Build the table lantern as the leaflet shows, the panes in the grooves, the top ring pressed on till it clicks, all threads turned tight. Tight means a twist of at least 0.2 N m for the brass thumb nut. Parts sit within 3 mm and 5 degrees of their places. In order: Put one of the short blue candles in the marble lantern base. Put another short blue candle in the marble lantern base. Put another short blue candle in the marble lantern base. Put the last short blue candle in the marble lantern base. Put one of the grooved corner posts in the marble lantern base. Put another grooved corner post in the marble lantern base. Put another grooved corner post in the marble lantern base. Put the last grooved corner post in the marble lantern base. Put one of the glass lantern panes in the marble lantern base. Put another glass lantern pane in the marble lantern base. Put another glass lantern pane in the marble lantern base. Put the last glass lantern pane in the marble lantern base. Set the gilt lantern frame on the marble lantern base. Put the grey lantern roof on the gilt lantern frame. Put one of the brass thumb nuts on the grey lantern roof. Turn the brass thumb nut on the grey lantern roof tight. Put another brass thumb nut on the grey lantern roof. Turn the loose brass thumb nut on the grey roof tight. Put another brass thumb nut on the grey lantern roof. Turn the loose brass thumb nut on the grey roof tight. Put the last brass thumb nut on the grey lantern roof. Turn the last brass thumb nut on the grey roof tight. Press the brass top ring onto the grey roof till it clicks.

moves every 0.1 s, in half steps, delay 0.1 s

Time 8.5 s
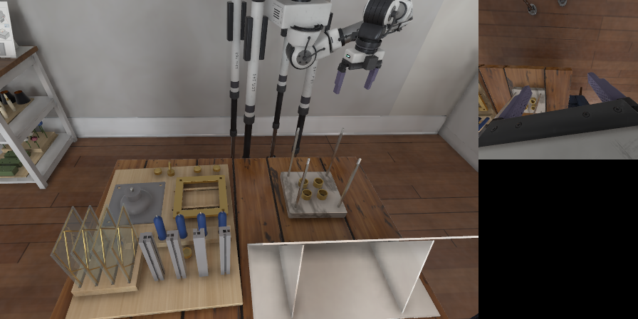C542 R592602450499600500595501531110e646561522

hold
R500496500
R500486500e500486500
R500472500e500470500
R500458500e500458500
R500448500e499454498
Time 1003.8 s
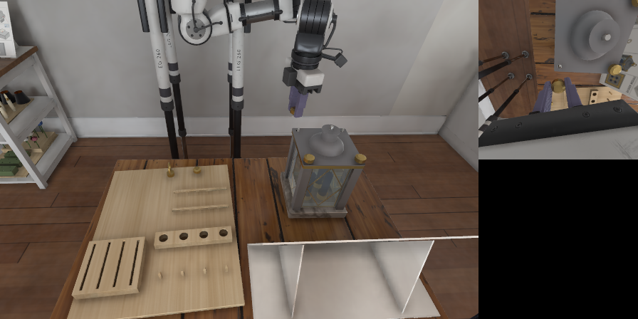C542 R538594402499600500537500407025e552547491

R520508497500464500500
R511528498500482500500
R504528500500494500500
R500512500500498500500
hold
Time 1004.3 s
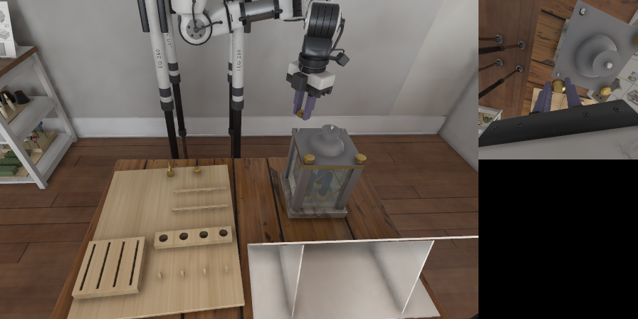C542 R541597402499600500557500418025e551546492

R500500500
hold
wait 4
R500522500
R499544498
R499550498
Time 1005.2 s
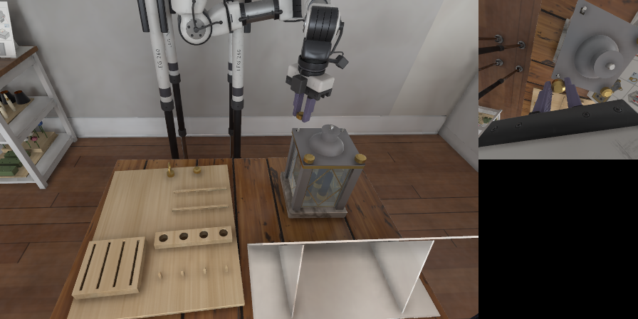C542 R541600402499600500557500418025e552547492

R500538500
R500528500
R500522500
R500514500
R497508499500500500500
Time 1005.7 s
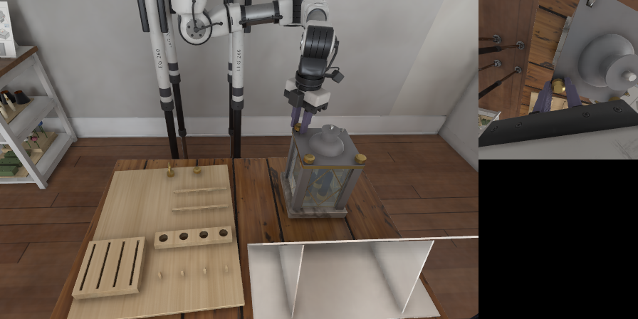C542 R542608402500600500557500418025e552551492

hold
hold
R499508498501548502500e503518501
R499508498501598502500e503524498
R499508498501624502500e503526498
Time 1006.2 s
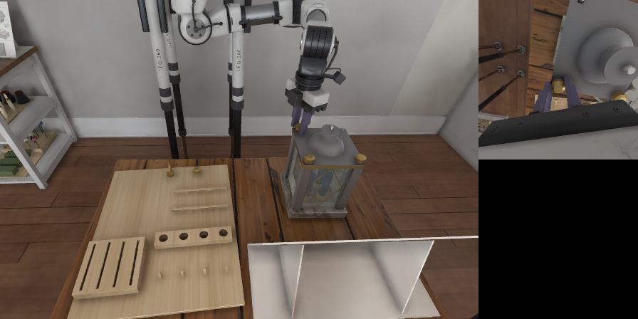C542 R542608402500600500539500408025e552552492

R497508499500626500500
R497508499501628502500
R497508499501628502500
R498508501501628502500
R498508501501628502500
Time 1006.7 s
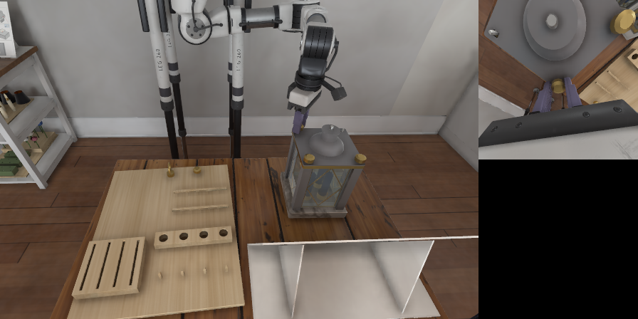C542 R542608402500600500436500423025e553556491

R498508501501628502500e502524499
R498508501501626502500
R498508501501626502500
R498508501501628502500
R500508500503628501500
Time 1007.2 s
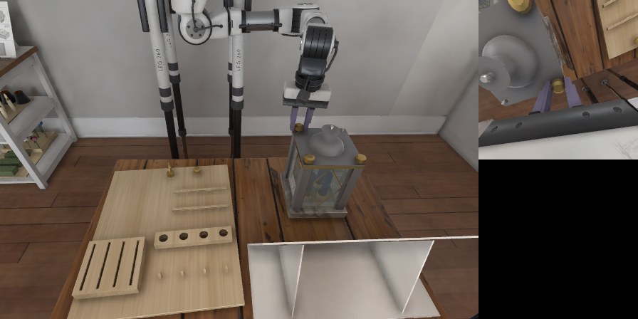C542 R541608401500600499402500522025e553559491

R500508500503628501500
R500508500501628502500e501518497
R500508500501628502500
R500508500501626502500
R500508500500626500500
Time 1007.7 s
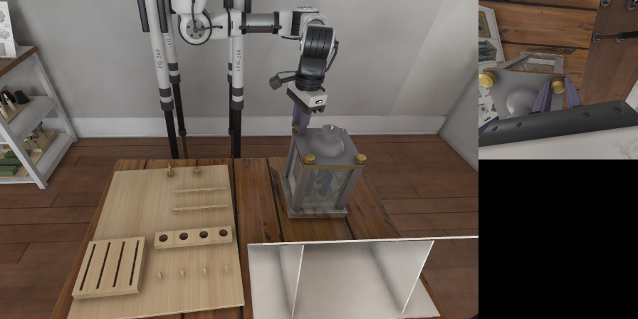C542 R541608402500600500476500597025e553562491

R500508500500628500500
R500508500501628502500
R500508500503628501500
R500508500502628499500
R500508500500628500500
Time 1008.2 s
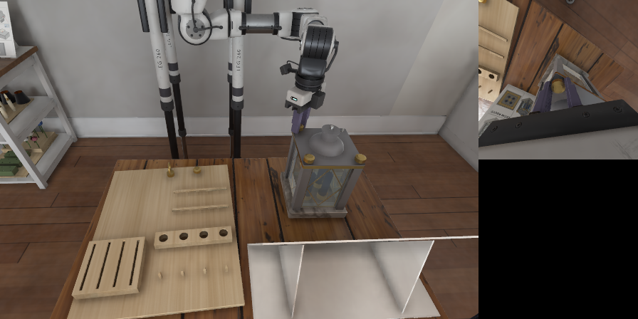C542 R541608402500600500576500565025e553563491

R500508500501618502500e500520500
R500508500501578502500
hold
R500508500500508500500
hold
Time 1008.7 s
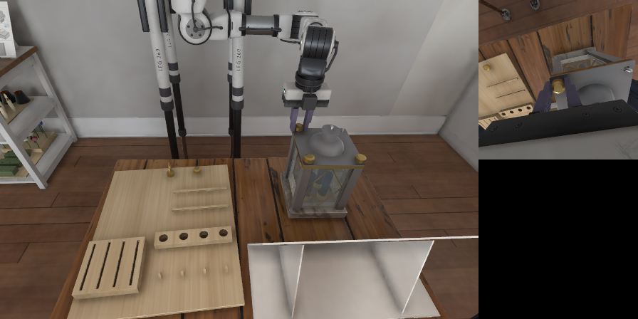C542 R541608402500600500600500504025e553565490

hold
R500508500501500502510
R500508500501500502508
hold
hold
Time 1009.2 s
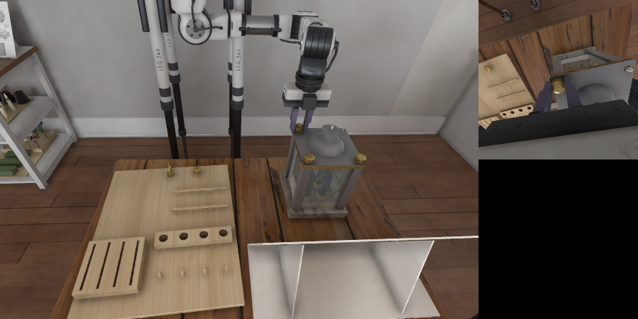C542 R541608402499600500600501503025e553565490

hold
hold
R500496500499474498500
R500494500499426498500
R500494500500390500500e498448508
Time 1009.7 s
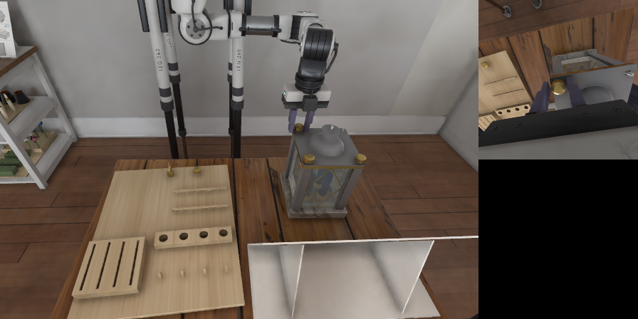C542 R541609402500600500599500515033e553565490

R500496500500376500500
R500496500500374500500
R499500498500374500500
R500502500500374500500
R500500500500374500500
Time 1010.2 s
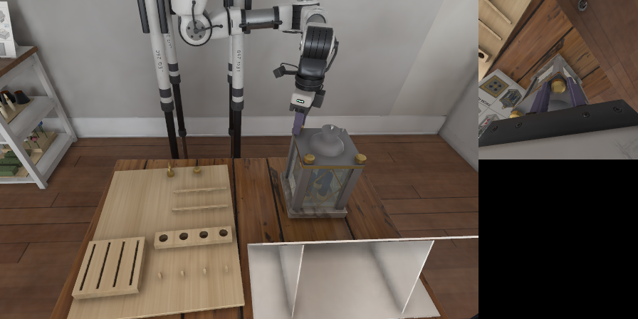C542 R541608402500600500533500594033e553556491

R500498500500374500500
R500500500500374500500
R500500500499374498500
R500500500499374498500e499488503
R500500500500374500500
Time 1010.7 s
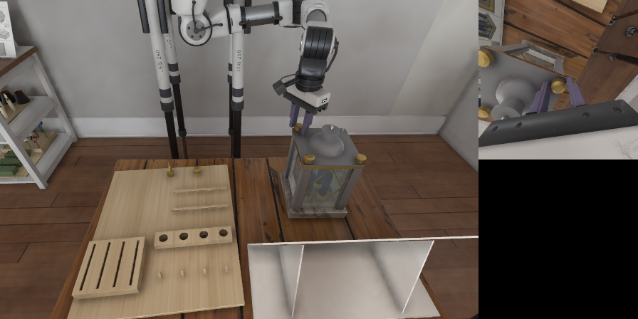C542 R541608402500600500431500572033e552552491

R500500500500374500500
R500502500500374500500
R500500500499374498500
R500500500499374498500
R500500500499374498500
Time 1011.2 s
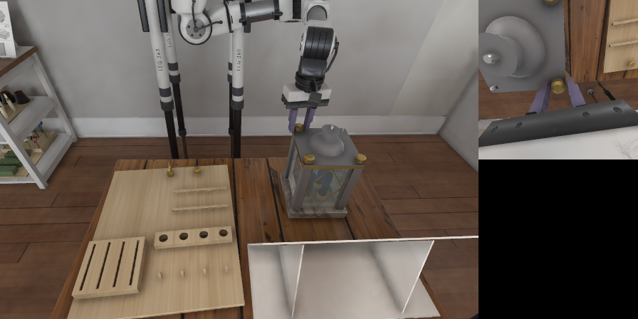C542 R541608402500600500405500470033e552548492

R500500500500374500500e498492501
R500500500500374500500
R500500500500374500500
R500500500499374498500
R499500498499374498500e494478499
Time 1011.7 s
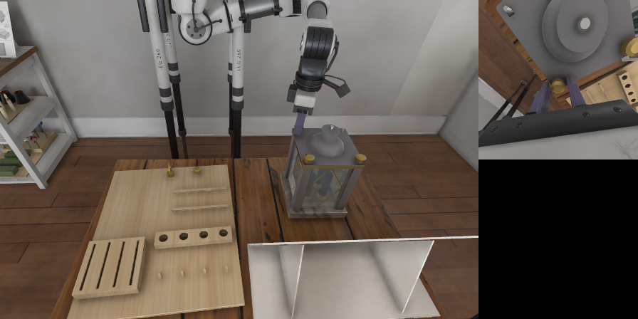C542 R541608402499600500484500401033e551543491

R500500500500374500500
R500500500500374500500
R500498500500374500500
R500500500500402500467
R500500500500448500500
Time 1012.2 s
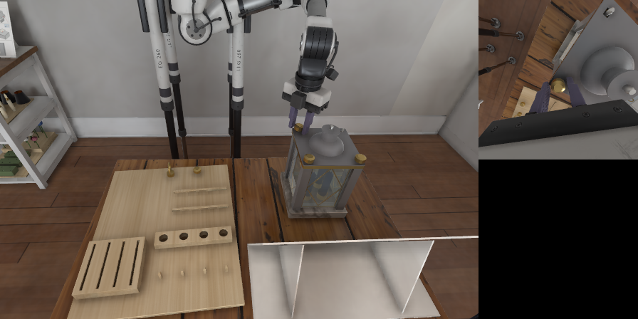C542 R541608402499600500580500440033e549536491

hold
hold
hold
hold
R500500500500526500500
R500500500500572500500
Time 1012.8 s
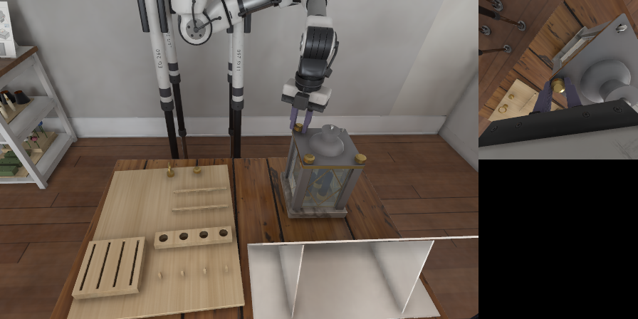C542 R542608402499600500587500450025e548534491

R500500500500610500500e509530504
R500500500500624500500
R500500500500626500500
R500500500501626502500
R500500500501626502500e508534502
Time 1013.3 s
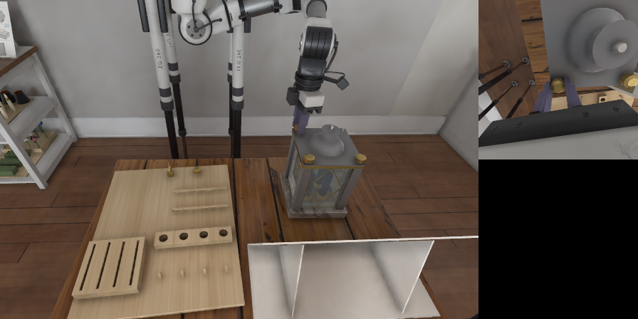C542 R541608402500600500508500400025e550540491

R500500500501626502500
R502500499500626500500
R502500499500626500500
R501500497500626500500
R501500497500626500500
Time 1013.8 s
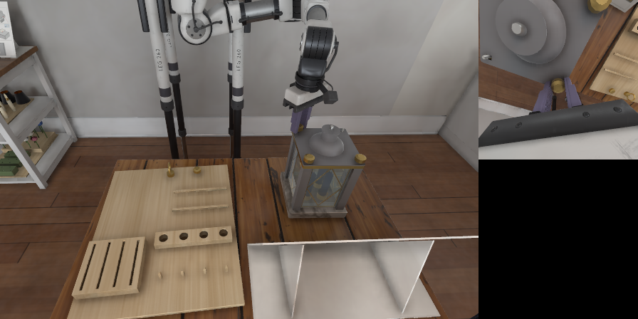C542 R541608402499600500415500448025e552547492

R499500498500626500500
R499500498500626500500e503524498
R499500498501626502500
R499500498501626502500
R499500498501626502500
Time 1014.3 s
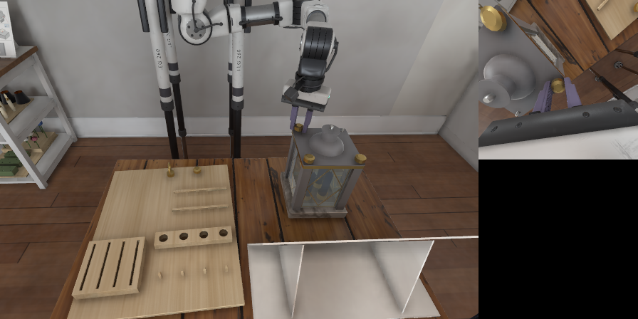C542 R542608402500600500415500553025e552552492

R499500498501626502500
R499500498501628502500
R499500498501628502500e502522496
R499500498501626502500
R500500500501626502500
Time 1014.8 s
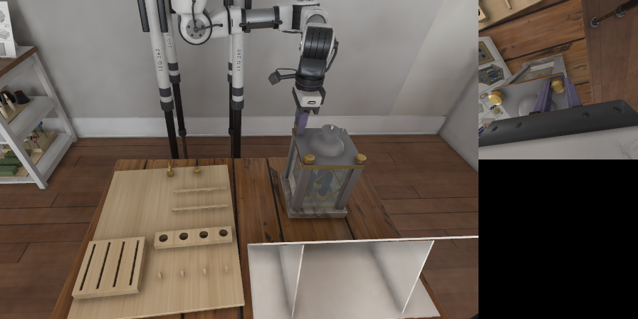C542 R542608402500600499509501600025e553557492

R498500501501626502500
R498500501502626499500
R498500501502626499500
R500500500500626500500
R500500500501600502500e501512497
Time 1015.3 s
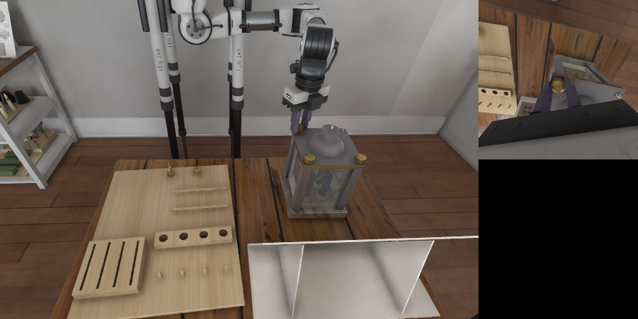C542 R541608401500600500593501537025e553559491

R500500500500554500500
hold
hold
hold
R501500502500500500510
R501500502500500500508
